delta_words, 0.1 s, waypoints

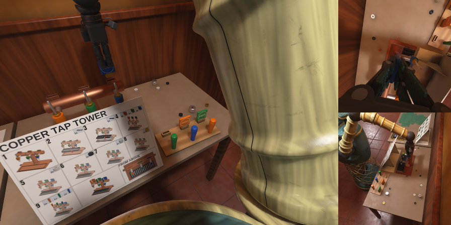R -260 285 593, 0 100 1, 50 0 -87, 9. Base. Camera 1322, 0 69 72, 100 0 0

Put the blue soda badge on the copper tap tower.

R down 15 close 9 B500500500
